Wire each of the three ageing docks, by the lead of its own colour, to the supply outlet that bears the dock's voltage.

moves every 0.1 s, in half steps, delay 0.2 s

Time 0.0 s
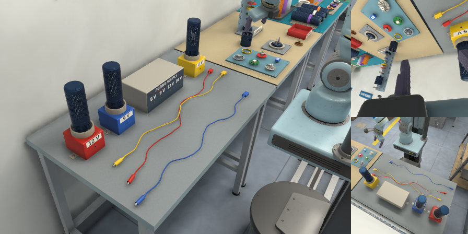C538 R587618557501588548414525455072e635526487

hold
R500504500
R500512500e500512500
R500522500e502524499
R500530500e502534499
R500540500e500538500
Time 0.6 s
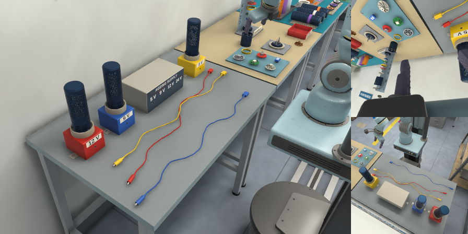C538 R587620557501588548414525455072e635527487

R500550500e495542503
R500552500e495542505
R500544500e498542501
R500540500e501540498
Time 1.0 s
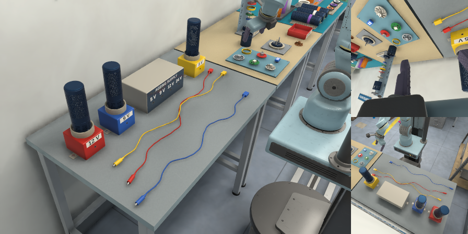C538 R587630557501588548414525455072e635536487

R500540500e500542500
R500540500e500540500
R500540500e500540500
R500540500e500540500
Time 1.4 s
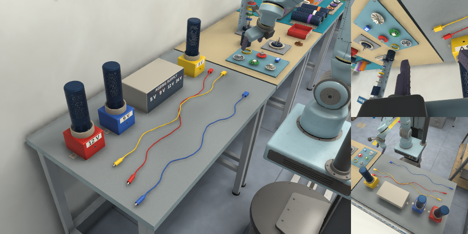C538 R587639557501588548414525455072e634545488

R500538500e502540499
R500538500e502540499
R500540500e500540500
R500540500e500540500
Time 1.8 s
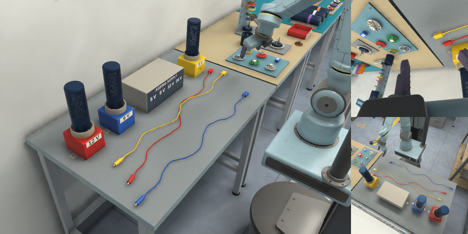C538 R587648557501588548414525455072e634554488

R500538500e500540500
R500540500e500540500
R500540500e500540500
R500540500e500540500
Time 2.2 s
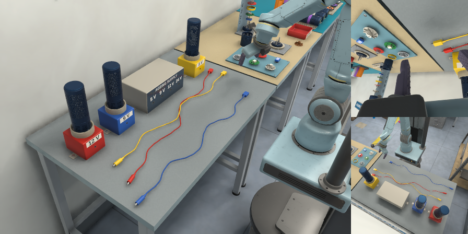C538 R587657557501588548414525455072e634562488

R500540500e500542500
R500534500e503540497
R500524500e508536494
R500514500e505524497
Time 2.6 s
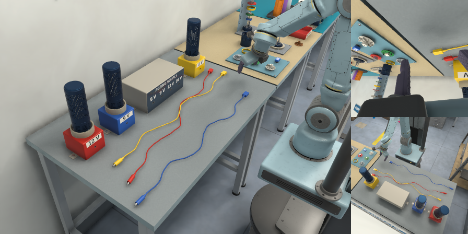C538 R587666557501588548414525455072e634571488

hold
hold
R493504504501506504460
R485506508502512507460
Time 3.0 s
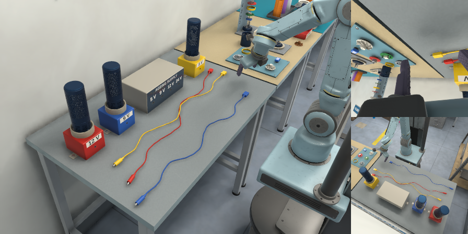C538 R587668557501588548414525455072e636577487

R483504510505520512460
R485502510506528516500
R487502509507530519500
R490502507507530519500
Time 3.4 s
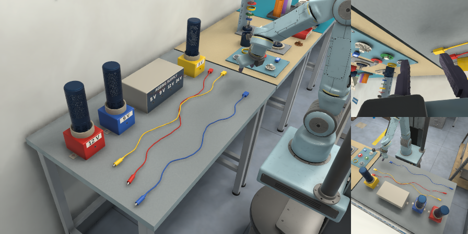C538 R584669558500587550408520466038e633577488

R492500506507532519500
R491500508505532520500
R490500507505530520500
R490500505507530519500
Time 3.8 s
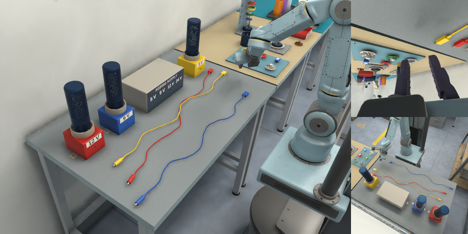C538 R582669560501584554401507490029e631577490

R490500505507532519500
R492500506507532519500
R492500506507532519500
R492500506507530519500
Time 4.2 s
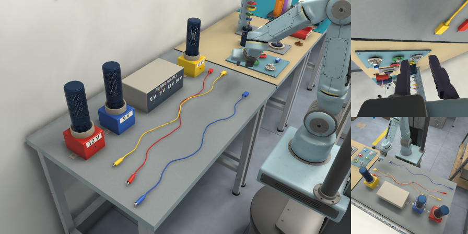C538 R579669562501582558401492514029e629577491

R491500508507530519500
R491500508507532519500
R490500505507532519500
R490500505507532521500
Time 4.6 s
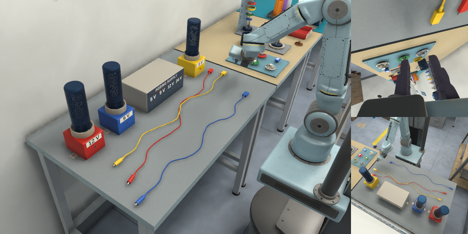C538 R578669563504579561410477536029e626578492

R492500506505532518500
R492500506505532518500
R492500506507532519500
R492500506507530519500
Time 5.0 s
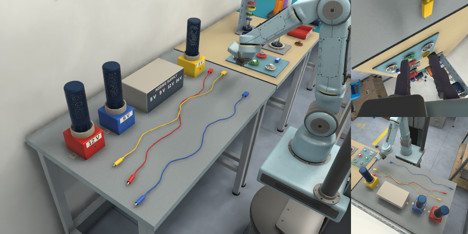C538 R576669565508577563426462555029e623578493

R492500506507530519500
R492500506507530519500
R492500506507532519500
R490500505505532518500
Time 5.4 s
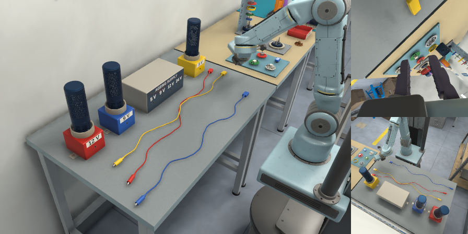C538 R574669566512575565447449568029e619579495

R490500505505532518500
R492500506507530519500
R492500506507530519500
R492500506507532519500
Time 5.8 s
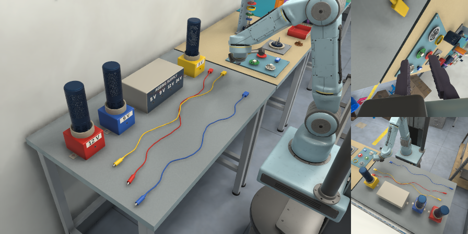C538 R572669567517574565473440575029e615580496

R490502505507532521500
R493502504507532521500
R493500504505530518500
R492502506505530518500
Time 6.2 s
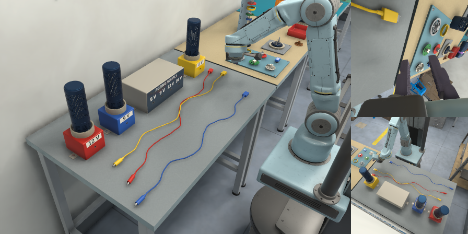C538 R570669568521574564497435576029e612581497

R492502506507532519500
R490502505507532519500
R491502504505530518500
R493502504505530518500
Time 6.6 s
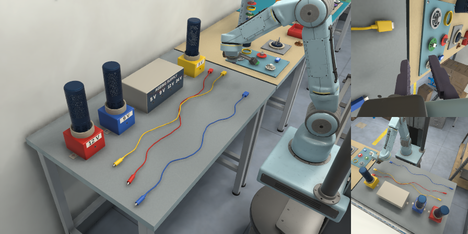C538 R568669569526574562528433568029e608583499

R493502504507532519500
R490504505507532519500
R493504504507532519500
R492502506507530519500
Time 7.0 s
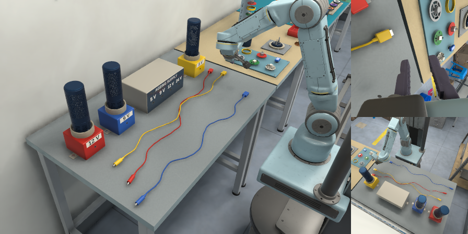C538 R566670570530575559553436555029e605584500

R491504504505530518500
R491506504505532518500
R493504504507532519500
R492504506507530519500
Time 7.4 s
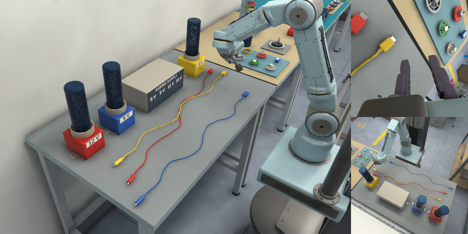C538 R564670571533577555573442537029e602586501

R491506504507530521500
R491506504505530520500
R493504504505532518500
R493506504507532519500
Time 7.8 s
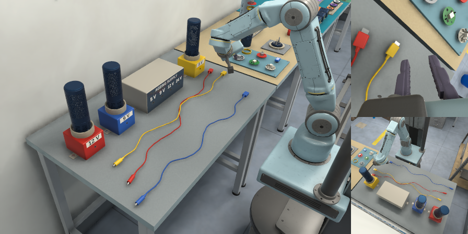C538 R563672572534579551587453515029e599587503

R491506504507530519500
R493506504505530518500
R493508504505532518500
R493508504507532519500
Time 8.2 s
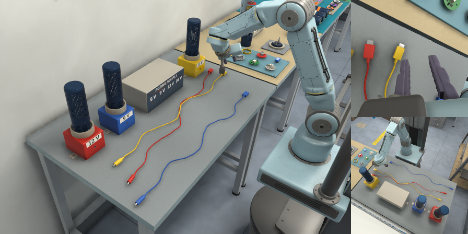C538 R561673573534582547594466491029e597588504

R491508504507532519500
R491508502507530521500
R491508502507530521500
R493508504505530518500
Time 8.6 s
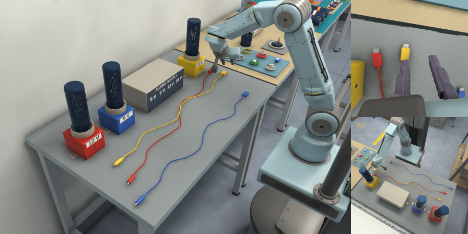C538 R559674574533584543593479469029e595590505

R490512505505530518500
R490516507506528516500
R488518507503518511500
R488518507502508507500
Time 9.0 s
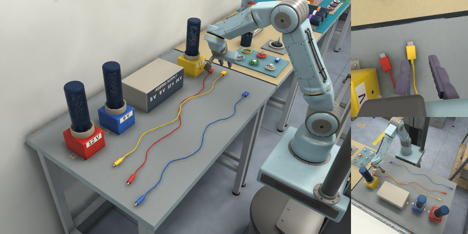C538 R557677575530587539584496445029e593591506

hold
R498504499500500500500
hold
hold
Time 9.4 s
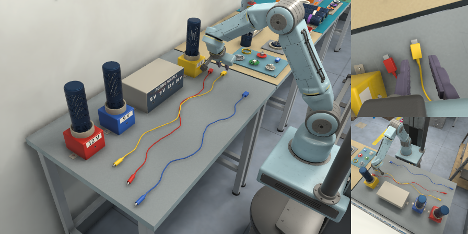C538 R555680576529588539580501440029e591593507

R503504505
R505510510
R509518513
R511526513500498500500
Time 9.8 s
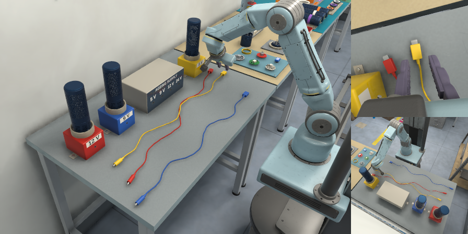C538 R555681577529588539580500440029e590593508

R507530510
R505530505
R502524501
R500516500500500500471
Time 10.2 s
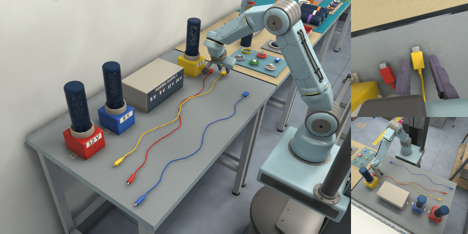C538 R557686579528588539581500441029e589595510

R501508498
hold
R503500497
R505500497
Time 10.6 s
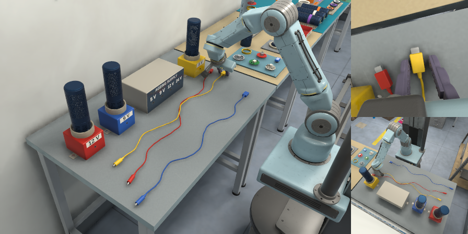C538 R557689579528588539581500441029e587596511

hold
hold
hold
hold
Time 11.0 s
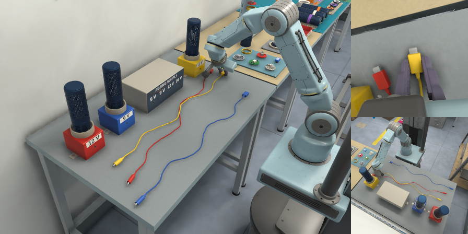C538 R558689579528588539581500441018e587596510

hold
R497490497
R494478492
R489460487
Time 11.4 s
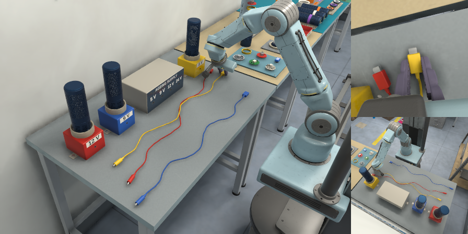C538 R558689579528588539581500441018e587596511

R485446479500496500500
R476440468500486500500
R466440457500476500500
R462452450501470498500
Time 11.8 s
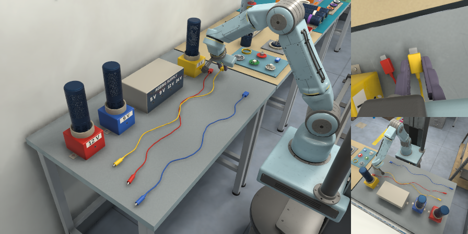C538 R555680575527588540582500443019e590593507

R461464447500466500500
R458478442498464499500
R456486442498464499500
R455492439500462500500
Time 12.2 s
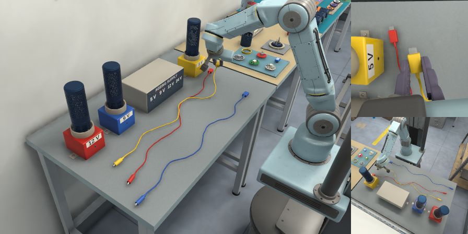C538 R548670565519588545592500461018e597588500

R457496438500464500500
R455500437500464500500
R455500437499464502500
R455500437499462502500
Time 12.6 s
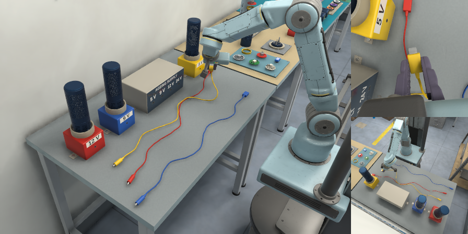C538 R537668550505588548600499491018e599586495

R455500437500462500500
R455500437500464500500
R454500435498464499500
R456500435498464499500
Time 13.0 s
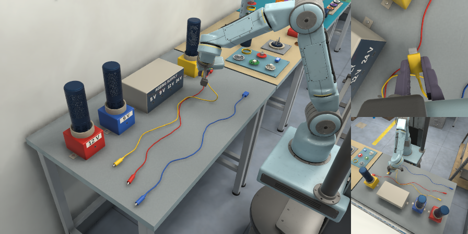C538 R527668536491588547598500520018e600585491

R455500437499464502500
R456500435499464502500
R455502437500464500500
R454502437500464500500
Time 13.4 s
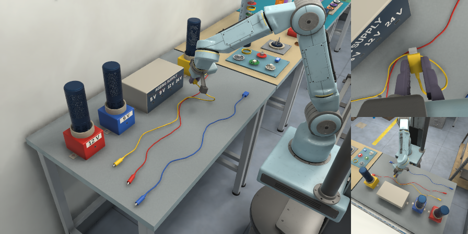C538 R517668522478588542589500546018e599585489

R452502436500462500500
R449502440500462500500
R447504443498466499500
R444508449498474501500
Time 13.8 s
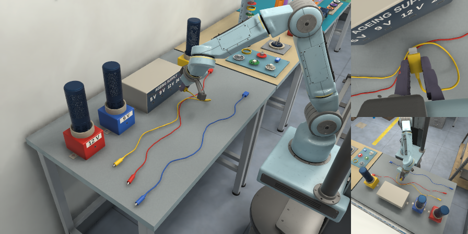C538 R506669508467588535572500569018e596586487

R445510459499482502500
R459508476
R472506488500498500500
R487502496
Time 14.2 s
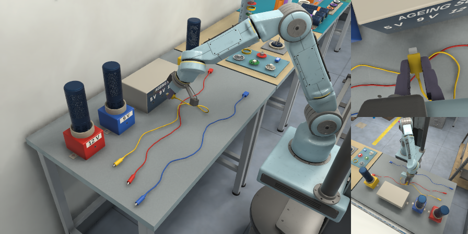C538 R495670498462588528559500581018e589590487

hold
hold
hold
R498508499
R494520498
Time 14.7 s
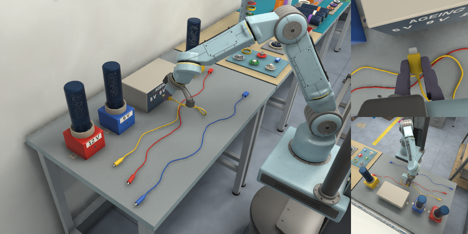C538 R492671497461588528559500581018e586592487

R487534496500498500500
R485542496
R481540501
R479528507
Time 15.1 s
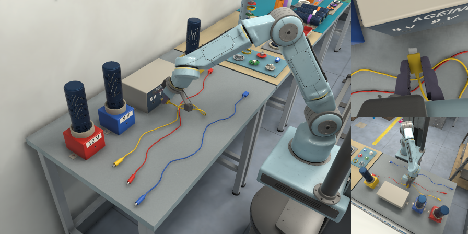C538 R490676497461588528558500581018e583593486

R478514512
R479504515
R482502513
R487500509
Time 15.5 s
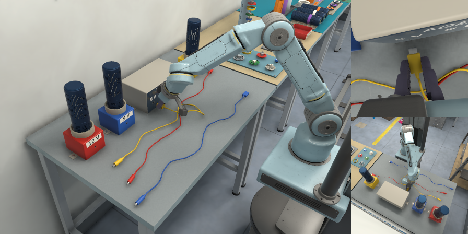C538 R486681498461588528558500581018e578598487

R490500507
R490498507
R488498511500500500500
R485498515
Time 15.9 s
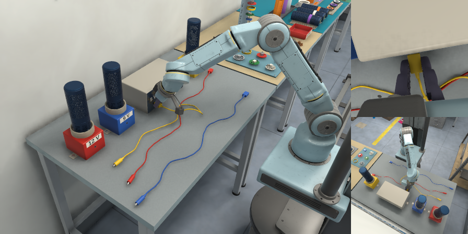C538 R483682500462588527558500581018e575600488

R483498516
R482498518
hold
hold
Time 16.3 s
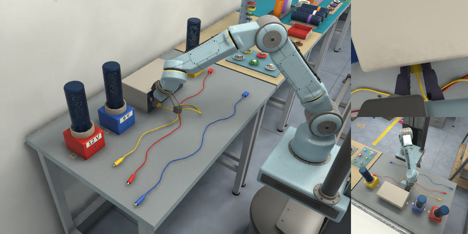C538 R482682501463589526559500581018e574601490

hold
R491498508
R497498503
R499498502
R502498501
hold
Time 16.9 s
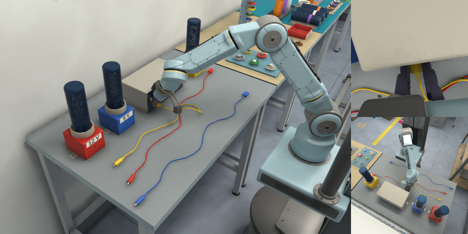C538 R482682501462589527558500581018e574601489

hold
R500500500500500500500
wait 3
R500500500500500500513
hold
hold
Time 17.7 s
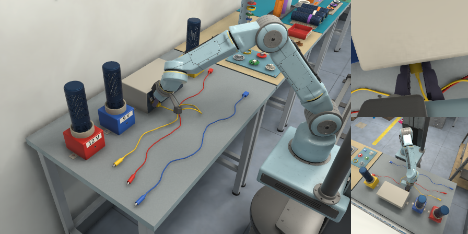C538 R482682501462588527558500581018e574600489

hold
R501500498
R499498496
R500494494
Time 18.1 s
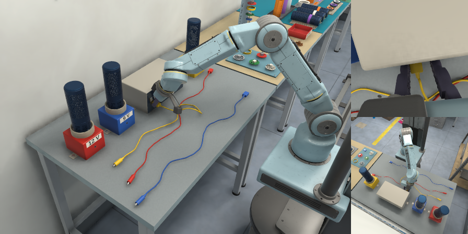C538 R482682501462588527558501581031e574600489

R504486495
R510474495
R520456495
R530446502500504500495
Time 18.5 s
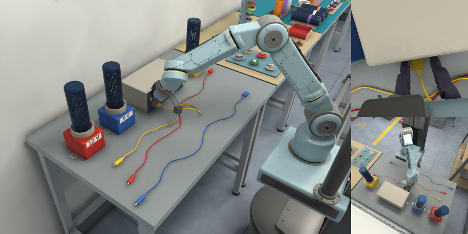C538 R482680500462588527558500581031e575600488

R543444518500516500500
R548454537498526499500
R548468551499532498500
R547480561499536498500
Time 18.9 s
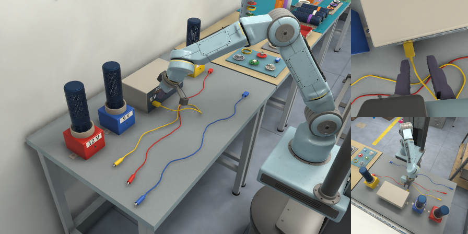C538 R488670501463588529563501578026e583594488

R545492563498536499500
R544498565498538499500
R544500565499538498500
R544500565501536498500
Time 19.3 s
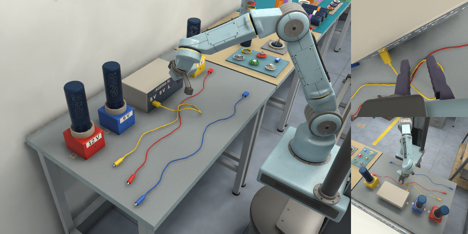C538 R499665514472589536580501560026e589590489

R542500564500536500500
R542502564498536499500
R544502565498536499500
R544502565498538499500
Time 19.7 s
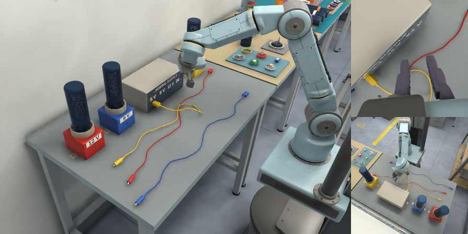C538 R509665528484589542594501534026e591589490

R543506562499536498500
R543512562499536498500
R543516560498536499500
R544522556500532500500
